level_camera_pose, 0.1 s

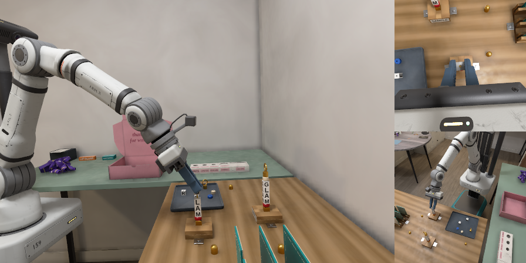R -15 205 573, 53 85 -1, -2 0 -100, 15. Camera 329, -1 11 99, 100 6 0
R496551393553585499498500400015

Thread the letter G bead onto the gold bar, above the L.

R496554393553585499498500400000
